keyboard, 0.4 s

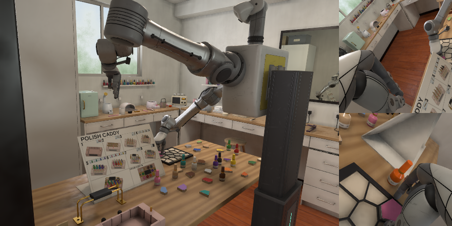R -49 552 1395, -2 100 -3, -57 -3 -82, 28, tips 14 20 134, 17 82 135, 7 47 74, -11 44 66. L -248 129 1059, 0 100 3, 6 3 -100, 0, tips 17 -40 134, 20 -53 135, 7 -47 74, -11 -44 65. Base. Camera 579, 1 19 98, 100 -3 0

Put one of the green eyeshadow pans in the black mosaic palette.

R> d5 r34 w6 e5 z7 thumb -1 -5 0 index 0 5 0 middle 0 0 4 ring 0 0 3
